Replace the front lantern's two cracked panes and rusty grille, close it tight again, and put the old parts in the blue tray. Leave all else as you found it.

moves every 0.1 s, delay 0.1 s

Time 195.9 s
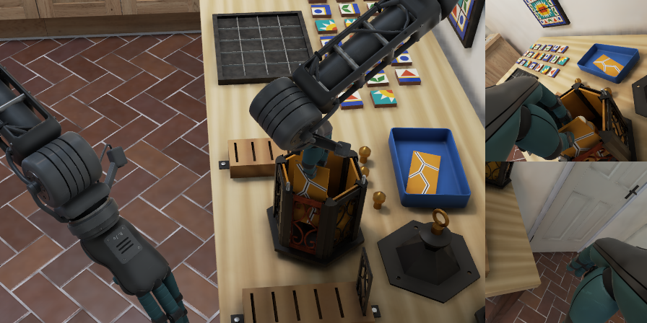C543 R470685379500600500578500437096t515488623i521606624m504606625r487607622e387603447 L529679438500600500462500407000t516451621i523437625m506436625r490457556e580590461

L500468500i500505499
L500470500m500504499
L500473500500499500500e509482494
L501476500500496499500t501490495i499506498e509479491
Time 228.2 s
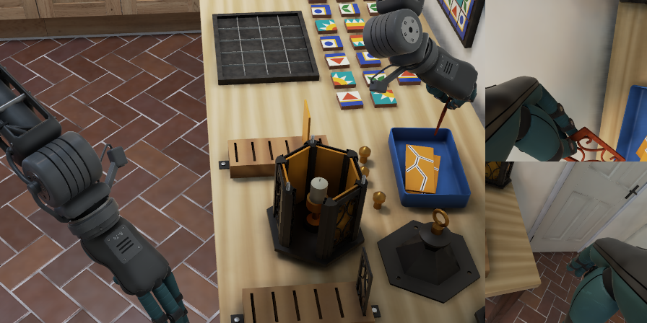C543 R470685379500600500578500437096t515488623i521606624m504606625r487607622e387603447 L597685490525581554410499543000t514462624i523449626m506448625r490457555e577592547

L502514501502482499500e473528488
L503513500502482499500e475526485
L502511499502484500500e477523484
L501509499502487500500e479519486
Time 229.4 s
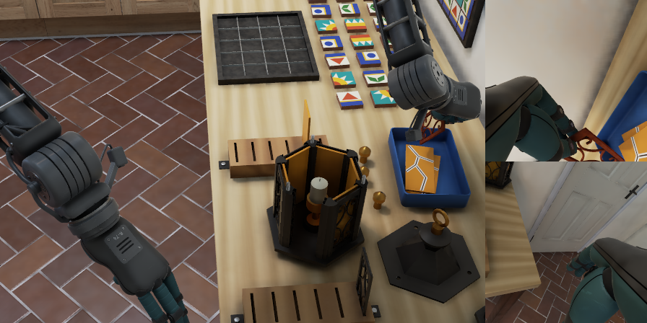C543 R470685379500600500578500437096t515488623i521606624m504606625r487607622e387603447 L598695491501577564400500501000t514462624i523449626m506448625r490457555e557611538

L501507500t502485494i499507497m500506497e492505495
L500514499501500500500t502486495e485509491
L499520498i499506497e483512487
L500521496i499503499m499506497e483512485
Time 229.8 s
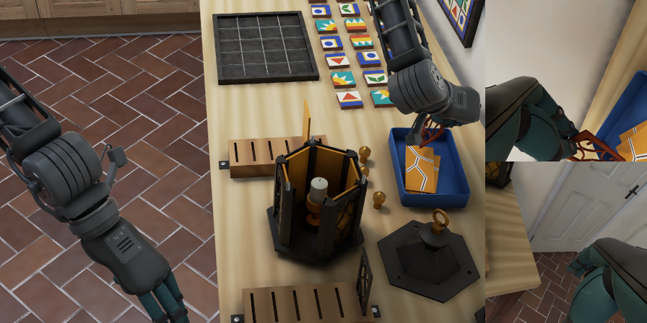C543 R470685379500600500578500437096t515488623i521606624m504606625r487607622e387603447 L598698491501577564400500501000t514463624i524451625m507447626r490457555e553613536

L500520495t503486495i499502499e483511484
L499521495e484510483
L499521495e485509482
L499520494e486508480
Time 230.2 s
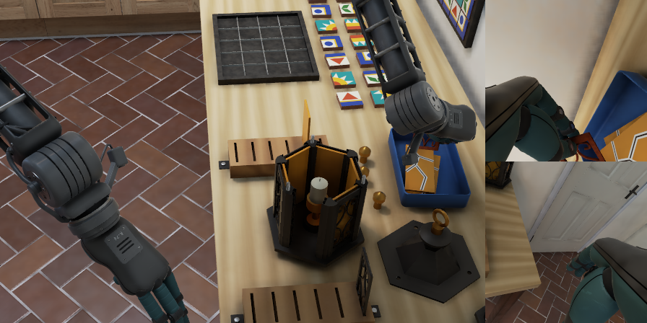C543 R470685379500600500578500437096t515488623i521606624m504606625r487607622e387603447 L598709488501576565400500501000t514463624i524451625m507447626r490457555e545619526

L500519493e487507479
L499519492e489507478
L499519492
L500519492t505486495
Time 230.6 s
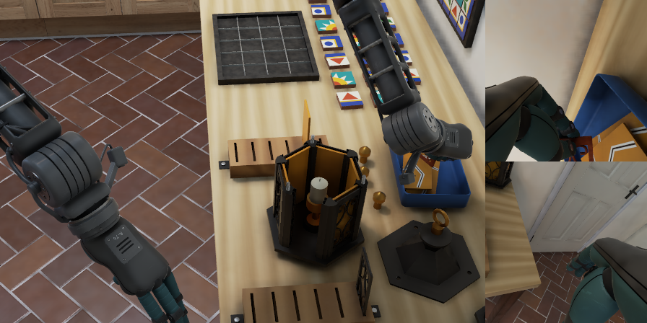C543 R470685379500600500578500437096t515488623i521606624m504606625r487607622e387603447 L598716486501576565400500501000t513463624i524451625m507447626r490457555e541622519

L500518492
L500514494
L500509496
L501504498
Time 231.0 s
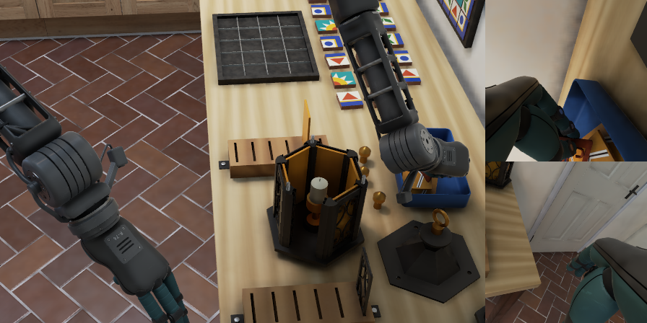C543 R470685379500600500578500437096t515488623i521606624m504606625r487607622e387603447 L597724482501576565400500501000t513463624i524450625m507447626r490457555e542623509

L500501499
Lt506486496
hold
Lt505490497i499503499m499505498
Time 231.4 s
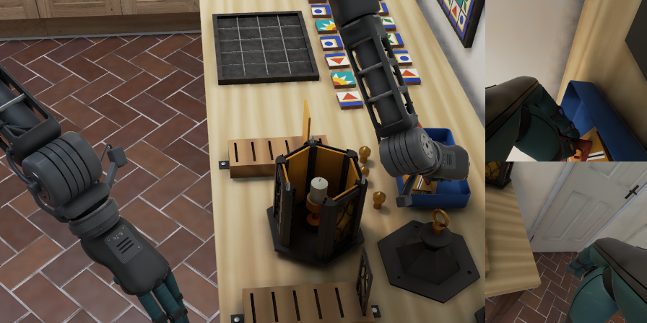C543 R470685379500600500578500437096t515488623i521606624m504606625r487607622e387603447 L598725482501577564400500501000t514463624i524450625m507447626r490457555e542623509

L499500500t501496499i500501500m500502499
L498500500t499501500i500499501m500499500
L496500500t499503500i500497501m500497500
L494500501t500505500i500495501m500495500
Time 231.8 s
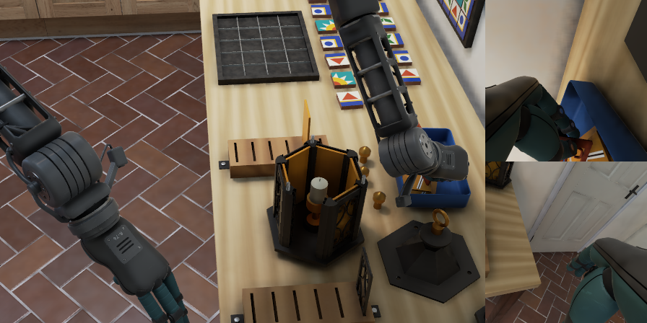C543 R470685379500600500578500437096t515488623i521606624m504606625r487607622e387603447 L597725482501577564400500501002t513465624i524449626m507446626r490457555e542623509

L493500500t501517500i500478500m500481499r500502504
L492500500t501518500i501478500m500478499r500503506
L491500499t501512500i500480499m499481498r500502508
L490500500t501502500i499493499m499494500
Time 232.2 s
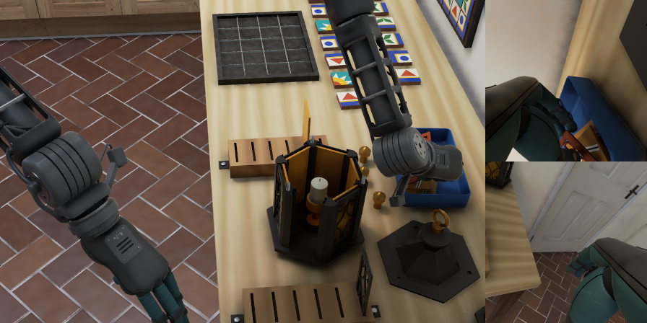C543 R470685379500600500578500437096t515488623i521606624m504606625r487607622e387603447 L594725482501577564400500501038t514481624i524430627m507426625r490459560e540623510

L491500501t501498500m500502500r500500504
L493499501i500502499m500505501
L496493500r500500502
L499485500
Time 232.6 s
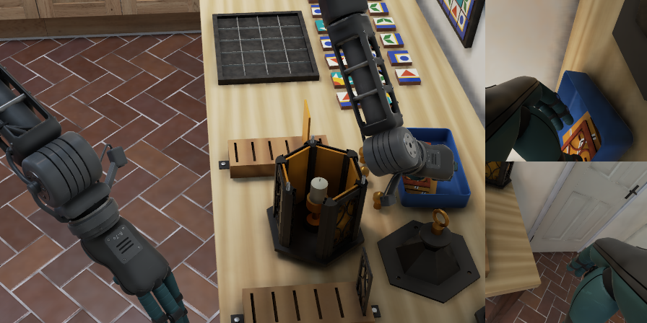C543 R470685379500600500578500437096t515488623i521606624m504606625r487607622e387603447 L591724482501577564400500501039t515480624i524426626m506425625r490460565e538623511

L500473501
L500464501
L500465501499505500500e499494532
L500469501498511500500
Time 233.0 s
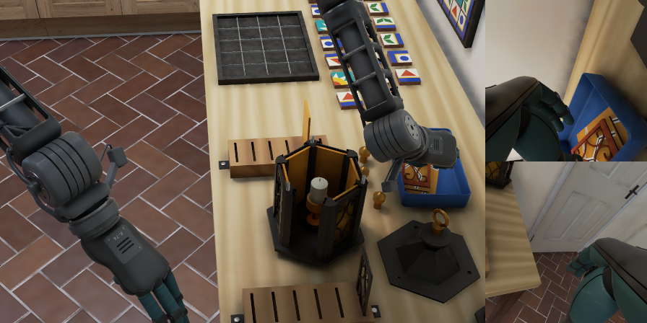C543 R470685379500600500578500437096t515488623i521606624m504606625r487607622e387603447 L590712482502577564400500502038t515480624i524427625m506427625r490460566e536621523

L500472502497515500500
L499474501496518501500
L499475501496519501500
L499475502496519501500
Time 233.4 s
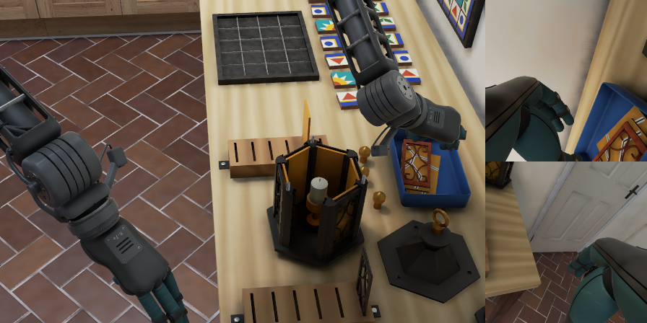C543 R470685379500600500578500437096t515488623i521606624m504606625r487607622e387603447 L590700482515580557404500526038t515480624i524427625m506427625r490460566e538615540

L499475501496519501500
L499475500496519502500
L499475497496518502500
L499475496497518502500
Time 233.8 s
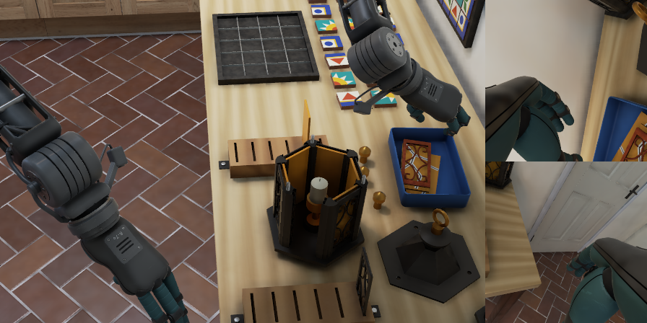C543 R470685379500600500578500437096t515488623i521606624m504606625r487607622e387603447 L590689482529584546415500553038t515480624i524427625m506427625r490460566e544605554

L498476493497519503500
L498477491497519503500
L498480488497519503500
L497483485497519503500
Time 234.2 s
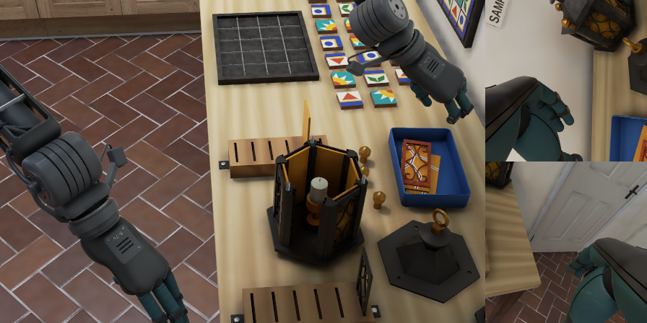C543 R470685379500600500578500437096t515488623i521606624m504606625r487607622e387603447 L589680478536587535430500572038t515480624i524427625m506427625r490460566e551597561

L497486481497518504500
L497490479498518504500
L497494477498519504500
L497498477498518504500
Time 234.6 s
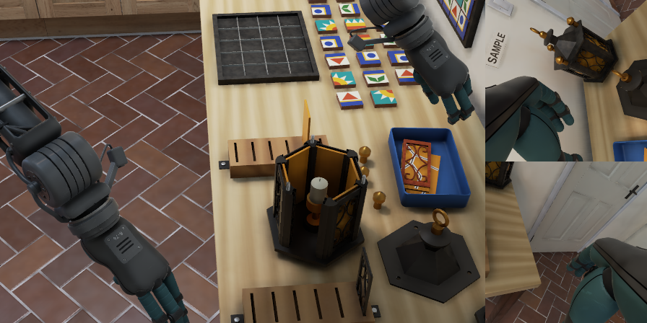C543 R470685379500600500578500437096t515488623i521606624m504606625r487607622e387603447 L588674469539590519456500590038t515480624i524427625m506427625r490460566e565587562

L497501480499516504500
L497502482499514503500e520493490
L497502483498513503500e534485483
L497502485499511503500e542480477
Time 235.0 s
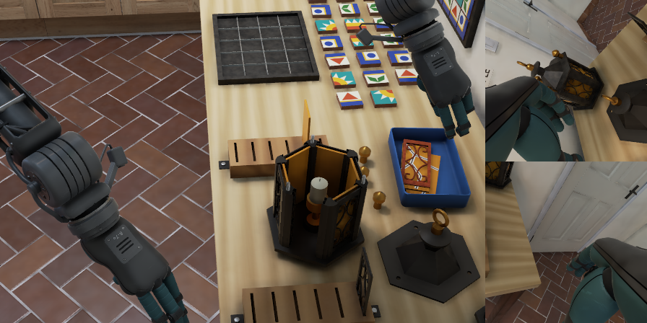C543 R470685379500600500578500437096t515488623i521606624m504606625r487607622e387603447 L586674460537592508479500598038t515480624i524427625m506427625r490460566e575584557

L499502488500509502500e539480475
L497502489500509502500e533481476
L498502490500509502500e527484477
L498502490500509503500e523485478
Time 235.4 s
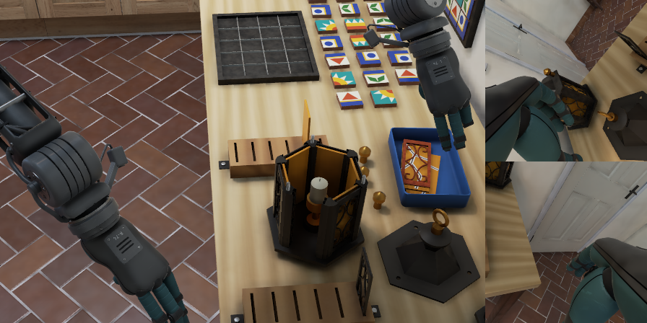C543 R470685379500600500578500437096t515488623i521606624m504606625r487607622e387603447 L585675455536593503491500600038t515480624i524427625m506427625r490460566e587577549

L496502489500509503500e521486478
L496502489500509502500e518488477
L497502489500509502500e516489478
L496502488500510503500e515489476
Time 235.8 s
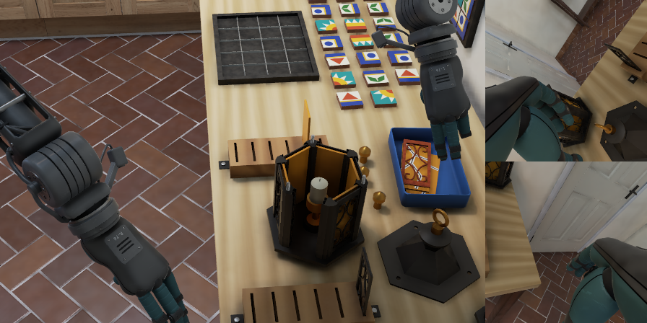C543 R470685379500600500578500437096t515488623i521606624m504606625r487607622e387603447 L584676450532595498506500600038t515480624i524427625m506427625r490460566e598570537

L494503485501512503500e516489472
L493503484501514503500e516487469
L491504482501516504500e515487465
L490504480502518504500e513488461
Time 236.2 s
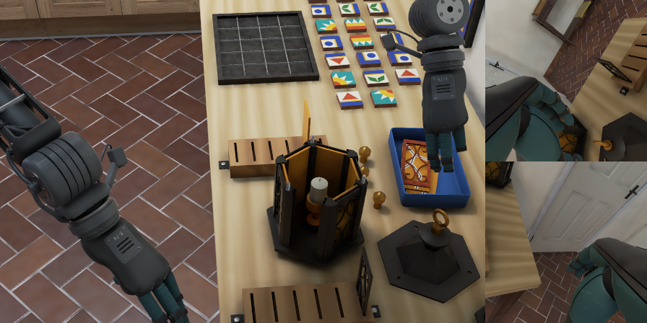C543 R470685379500600500578500437096t515488623i521606624m504606625r487607622e387603447 L581677444528596494522500598038t515480624i524427625m506427625r490460566e603567528

L489504479502519504500e510491460
L488505480502519504500e508490460
L486505480502519504500e505492458
L485504479503519503500e502493458
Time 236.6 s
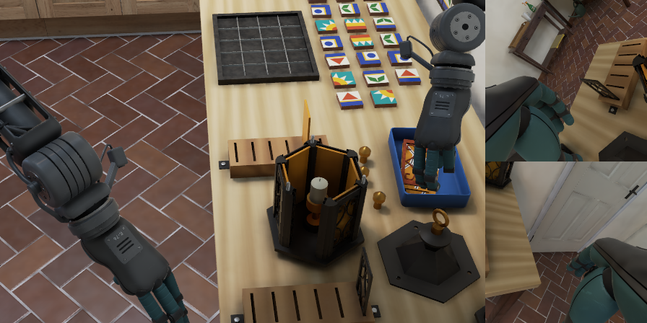C543 R470685379500600500578500437096t515488623i521606624m504606625r487607622e387603447 L576680434519598489551500586038t515480624i524427625m506427625r490460566e608562506

L485504481503519503500e499496460
L484505481503519504500
L483505482504519503500
L482504482503518503500e494506473
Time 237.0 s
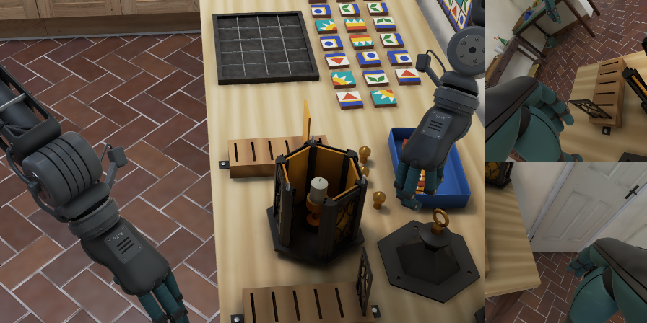C543 R470685379500600500578500437096t515488623i521606624m504606625r487607622e387603447 L569682426510599489573500568038t515480624i524427625m506427625r490460566e607561490

L483504482503518503500e492513478
L482505484504519502500e491515481
L481504482504519502500e489517480
L481505483504519502500e487520481
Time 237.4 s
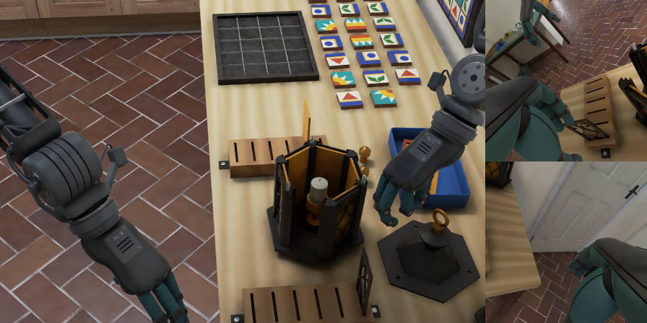C543 R470685379500600500578500437096t515488623i521606624m504606625r487607622e387603447 L562683419505600492588500548038t515480624i524427625m506427625r490460566e604565483

L482505483504518501500e485521481
L482505483504518501500e483519478
L484504485504516501500
L487503488503513500500
